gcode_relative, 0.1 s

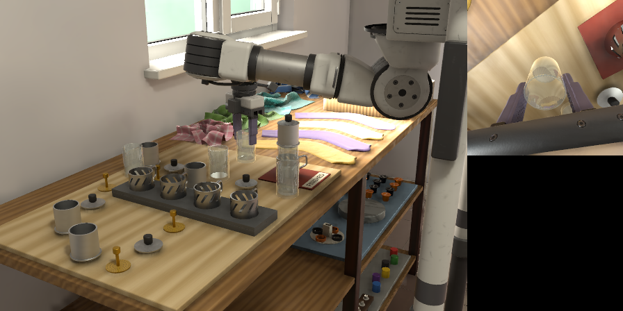R 703 -224 89, -1 0 -100, -94 35 1, 52. Base. Camera -31 996 540, 50 -80 -33, -85 -53 -2

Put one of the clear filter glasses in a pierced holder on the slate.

G91 G1 X2.6 Y6.6 Z20.8 A0.0 B0.0 C0.0 S46.3
